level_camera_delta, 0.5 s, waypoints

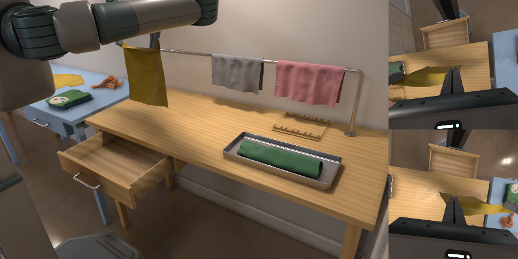R -186 248 1191, -26 96 -6, -77 -17 61, 2. L -358 249 1318, 2 96 -28, -81 18 56, 2. Base. Camera 1419, -4 48 88, 100 8 0

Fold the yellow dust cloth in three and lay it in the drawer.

R497497493500500499501 L497497494501500500501 B397479503
